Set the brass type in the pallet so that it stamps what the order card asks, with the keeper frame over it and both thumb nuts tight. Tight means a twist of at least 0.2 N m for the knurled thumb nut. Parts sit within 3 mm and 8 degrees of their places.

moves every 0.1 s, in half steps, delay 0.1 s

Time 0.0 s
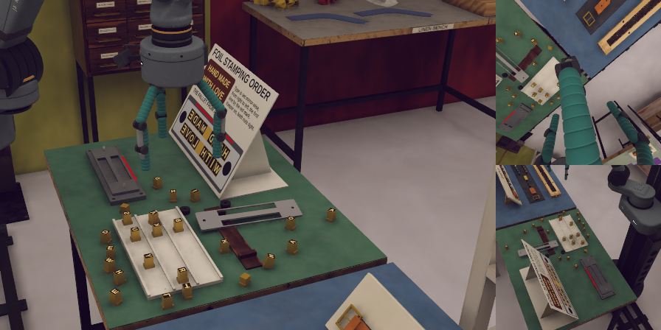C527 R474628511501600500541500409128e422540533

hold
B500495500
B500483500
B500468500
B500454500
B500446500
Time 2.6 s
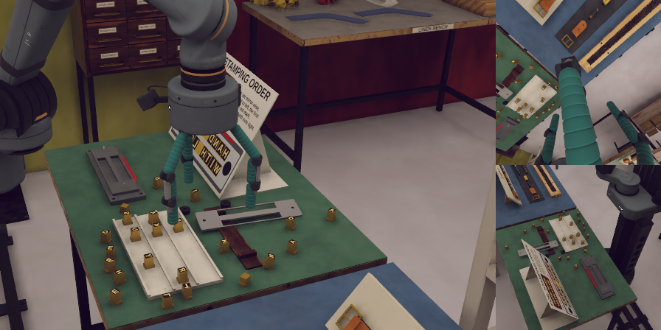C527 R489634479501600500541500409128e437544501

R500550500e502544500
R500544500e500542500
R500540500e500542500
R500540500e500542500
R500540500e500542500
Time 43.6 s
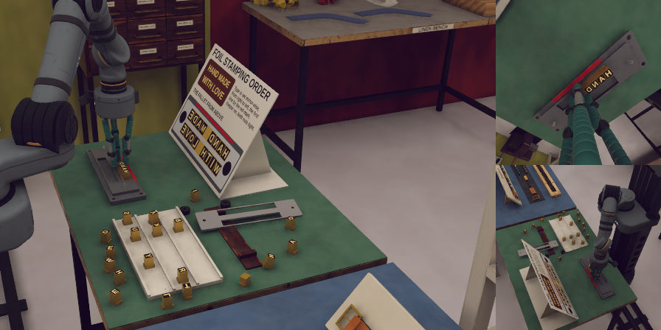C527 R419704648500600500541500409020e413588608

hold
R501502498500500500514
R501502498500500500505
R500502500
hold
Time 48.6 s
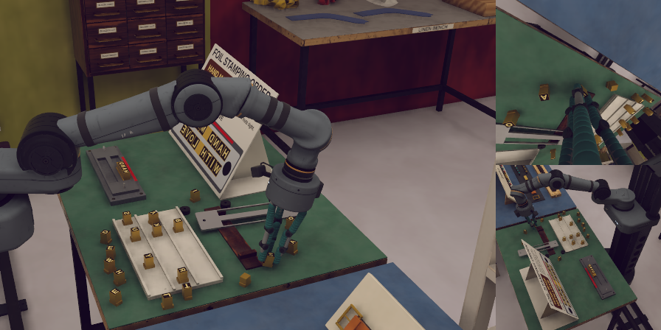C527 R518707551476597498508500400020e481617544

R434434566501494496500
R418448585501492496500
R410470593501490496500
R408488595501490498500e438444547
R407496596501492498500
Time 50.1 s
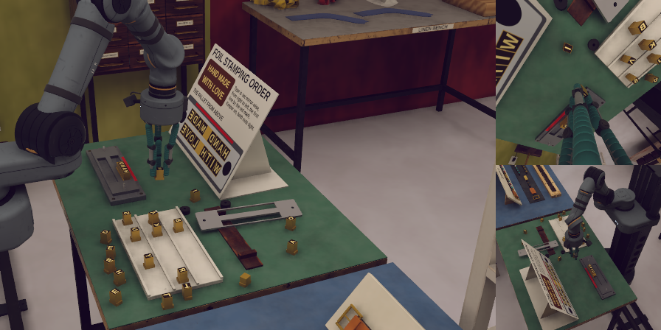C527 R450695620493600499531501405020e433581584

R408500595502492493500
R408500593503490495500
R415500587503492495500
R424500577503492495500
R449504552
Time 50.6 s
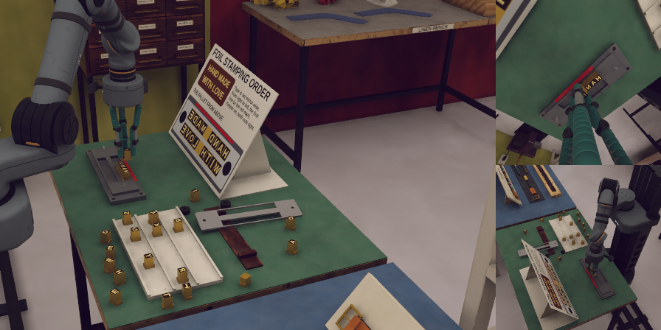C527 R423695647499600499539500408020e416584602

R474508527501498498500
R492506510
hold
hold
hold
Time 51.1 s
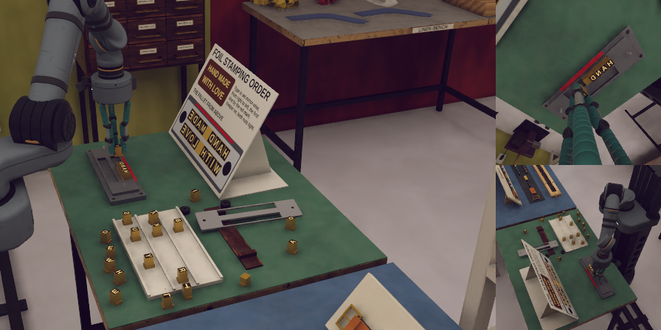C527 R418696652500600500540500409020e410586607

hold
hold
R502498500
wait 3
R500504498
R499510496500498500500
R499516496
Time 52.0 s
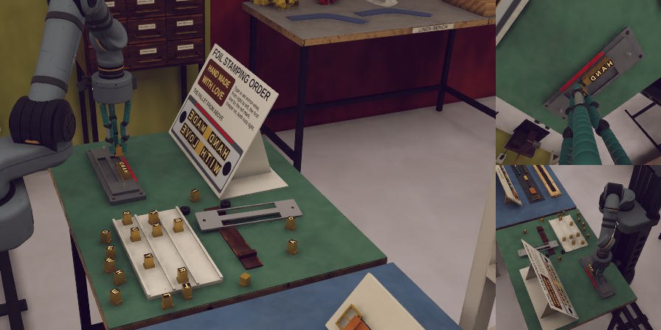C527 R418696652500600500540500409020e411586607

R500520498
R500524500
R502524500
R501518498
R501514498
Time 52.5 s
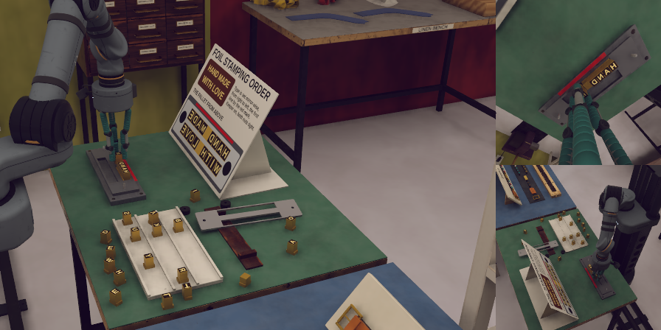C527 R418702652500600500541500409020e411588610

R501512498
R501510498
R501504498
hold
hold
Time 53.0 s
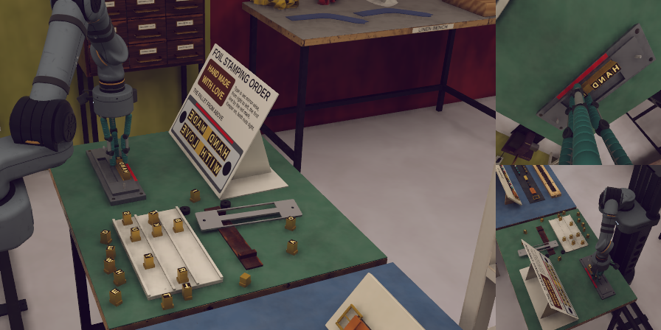C527 R418704651500600500541500409020e412589610

R502502500498500500514
R502502500498500500505
hold
R500500500
R498492500
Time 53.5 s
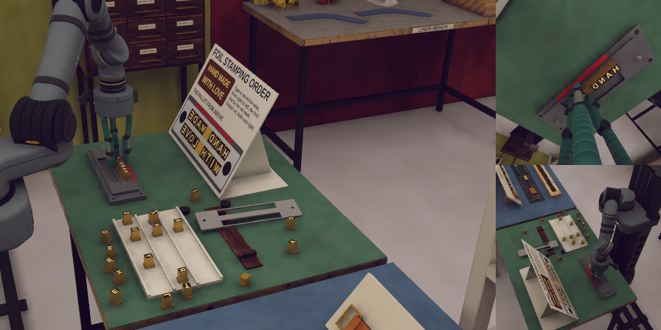C527 R418705651500600500541499409025e412590611

R498480500
R501468498
R507464494500496500500
R526470479500486500500
R551486458500474500500
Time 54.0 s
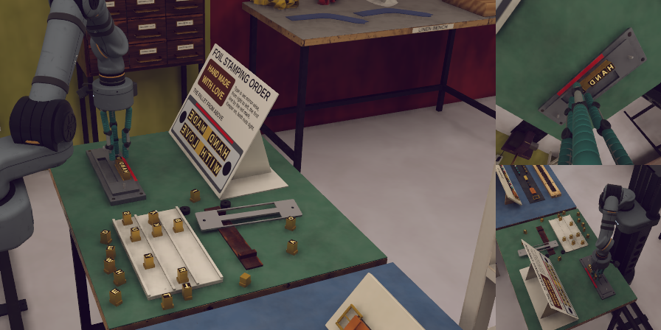C527 R419699650500600500542500409025e412586607

R577498437500460502510
R594500423499450502500
R602500414498446500500
R604500414500444500500
R604500414500444500500
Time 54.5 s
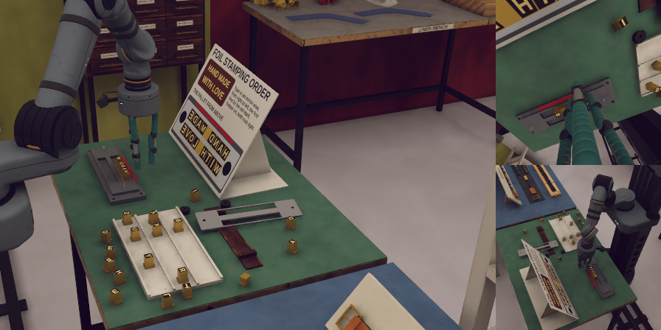C527 R437697636500600500569500428033e424583594

R606500413500442500500
R604500412498442500500
R604500412498444500500
R604500414500444500500
R604500414500444500500
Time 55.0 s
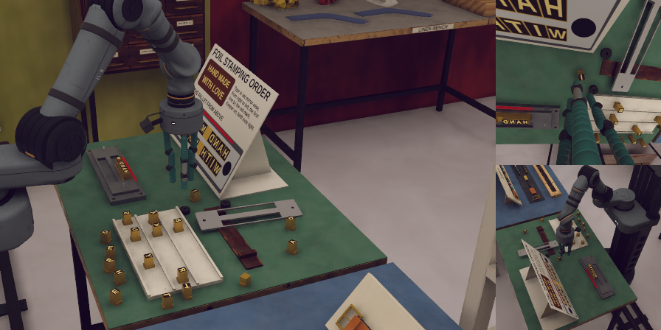C527 R468697610500600500598500478035e441583577

R604500414500444500500
R604500414500442500500
R604502414500442498500
R604502414500444498500
R604500414500444498500
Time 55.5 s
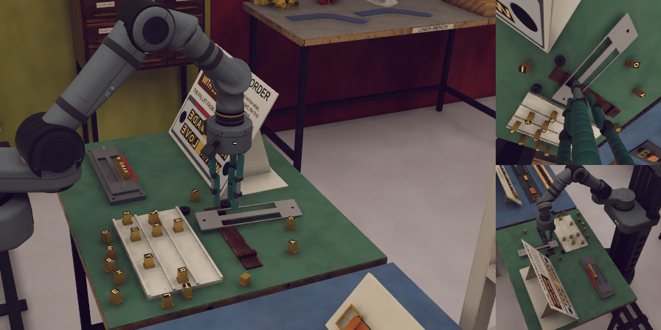C527 R494697590499600500597501525035e457589562

R604500414500444500500
R601502417500446500500
R592506423501448498500
R572512441501460498500
R545518464500476498500
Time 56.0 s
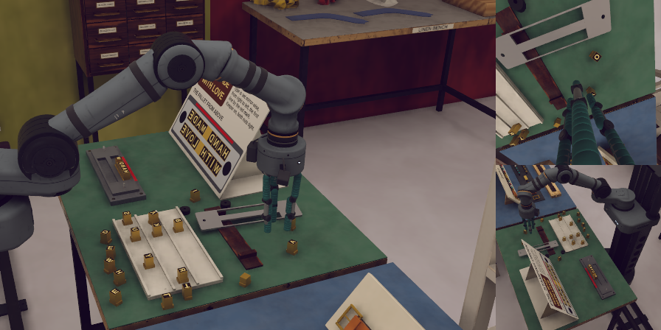C527 R524697565499600500568501573035e473603549

R523518486499488496500
hold
hold
hold
hold
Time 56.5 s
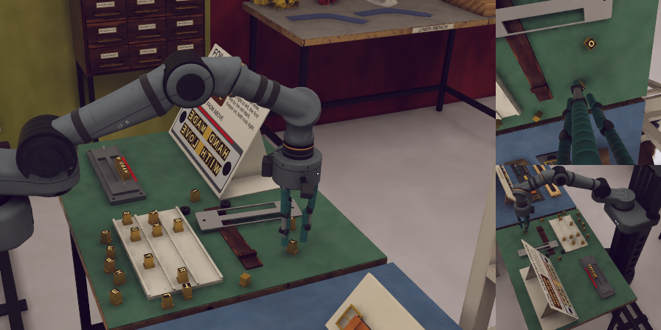C527 R530700560500600500560500580035e476608547

R498506500
R498514500
R497526503500498500500
R497534503500498500493
R499530502
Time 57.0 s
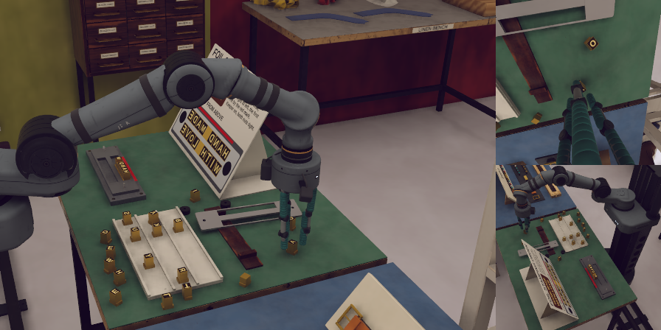C527 R530702560500600500560500580035e477609547

R500518500500500500484
R500508500
hold
hold
R498500500500500500495
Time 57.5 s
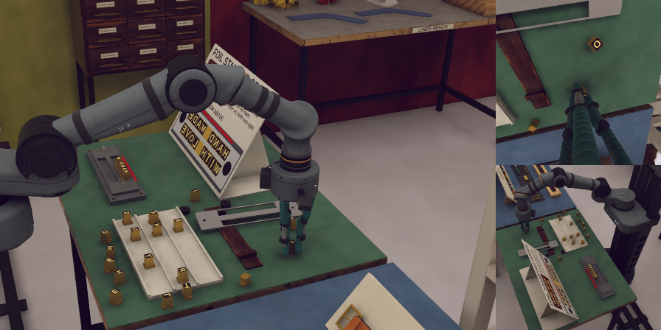C527 R530708561500600500559500581021e477611547

R493492506500504500500
R483478515500510500500
R461454535500520500505
R438438555500532500500
R417446572498544500500
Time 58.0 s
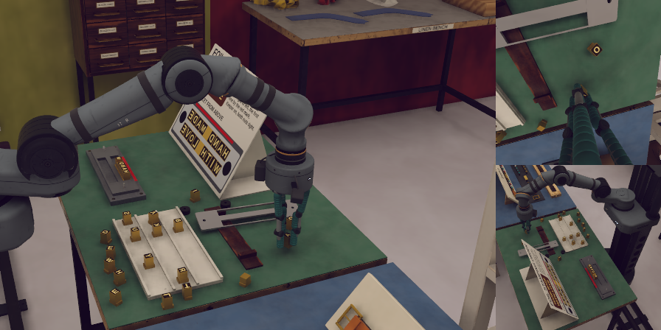C527 R527705563500600500563500577020e474605548

R407466581499550502500
R406486584499550502500
R403496582500550502500e449468542
R403498582500552502500
R405498580500552502500
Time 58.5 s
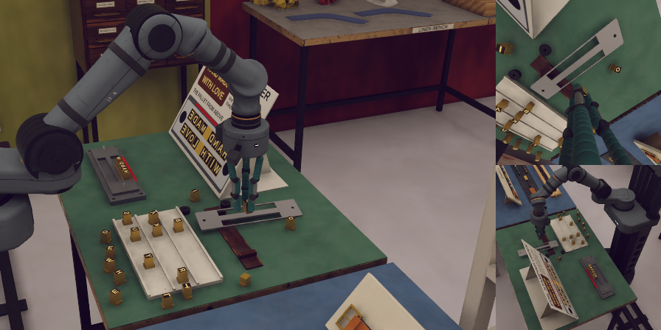C527 R501695585501600499591499540020e458590560

R404500584500552502500
R404500584500550500500
R403498582500550500500
R405498580500552502500
R405500582500552502500
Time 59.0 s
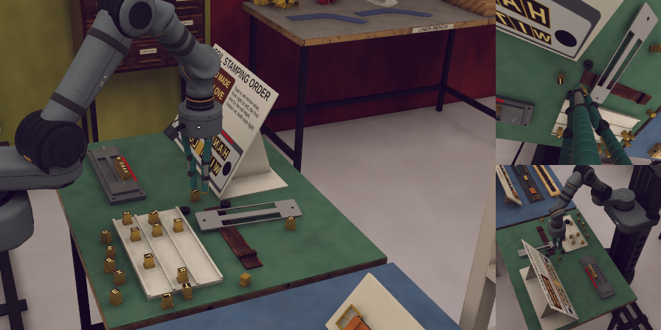C527 R475695607501600500600499494020e444584574

R405500582500552500500
R405500582500552500500
R405500582500550500500
R405500582502550500500
R403500582502552500500
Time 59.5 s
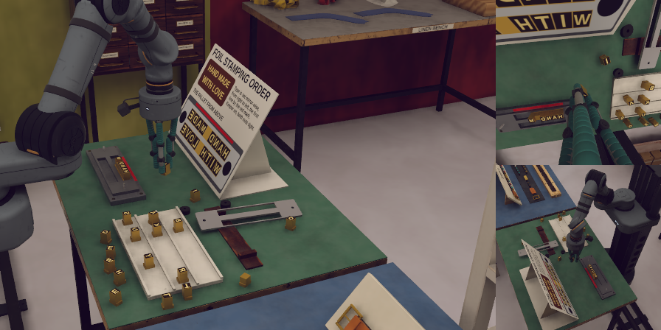C527 R449695628500600499585500448020e430583589

R403500582502552500500
R407500579500550500500
R415500573500546500500
R427500564502540500500
R451502541502528500500
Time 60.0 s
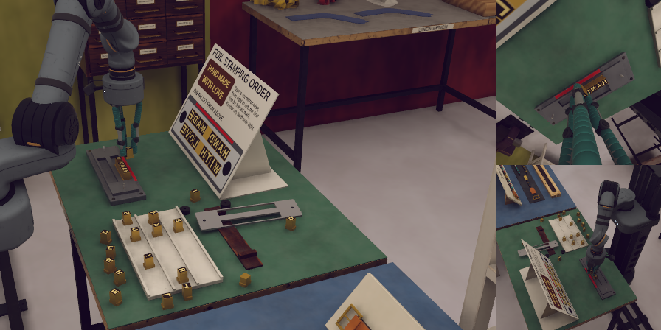C527 R423695649500600499553499415020e414586605

R474504521502514500500
R492504508
hold
R500500500500500502500
hold
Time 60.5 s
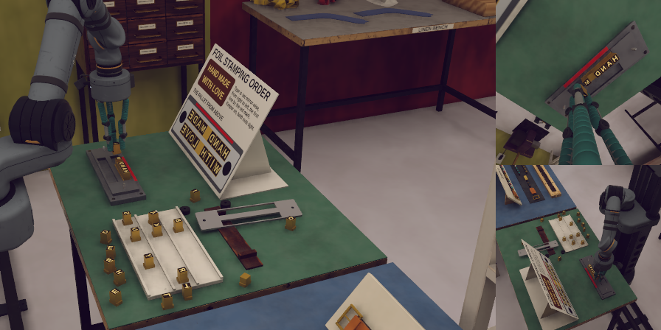C527 R416696655500600500541500409020e410587609

hold
R501504498
R501508498
R500514498502498500500
R500520498
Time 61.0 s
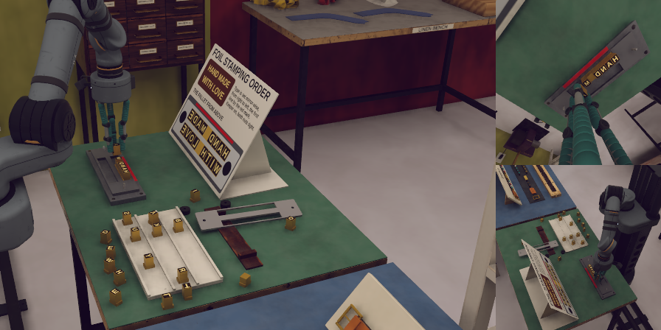C527 R416697655500600500541500409020e410588609

R500524498
R500522498
R500518498
R501514498
R501512498
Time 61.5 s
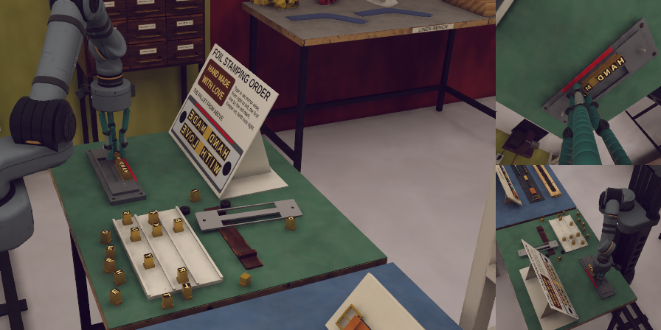C527 R416702655500600501542501409020e410590611

R501510498
R501506498
hold
hold
R501502498498500499514
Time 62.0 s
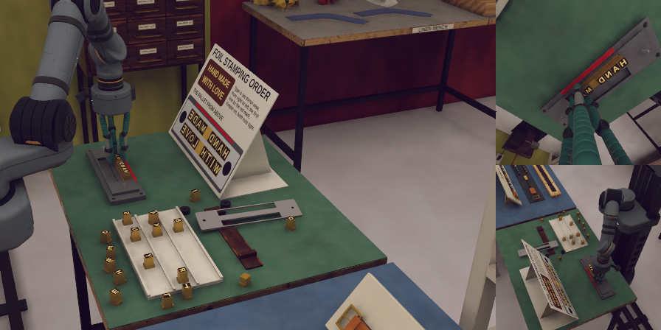C527 R416704654500600501542501409020e411591612

R501502498498500499505
hold
hold
R498494500
R498482500
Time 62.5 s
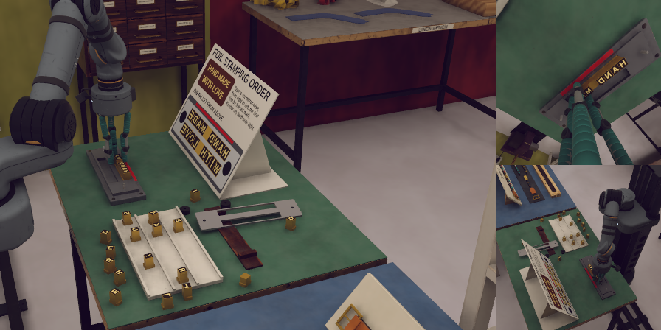C527 R416705654500600500542500409025e411591612

R500470500
R500464500
R502470491500504500500
R503484472500508500500
R508496442500514500500
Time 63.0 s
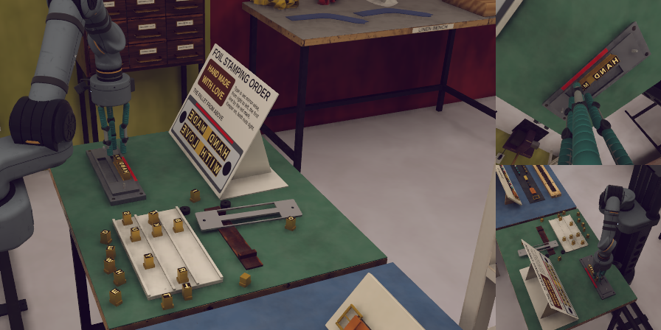C527 R416697653500600500541500409025e410587608

R512498410500522500500
R513498387500530502505
R514498377499532502500
R515498372498532500500
R515500372498532500500
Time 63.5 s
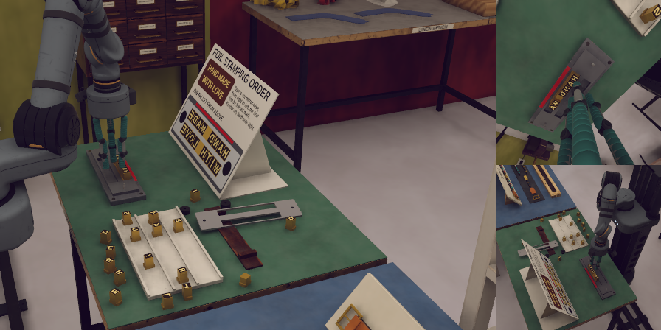C527 R420697629500600501520501402030e413578592

R513500373498532500500e519480411
R515500372496532501500e521486402
R517498370496534501500e519490396
R516498374499534502500e516492393
R513500379499530502500e510494394
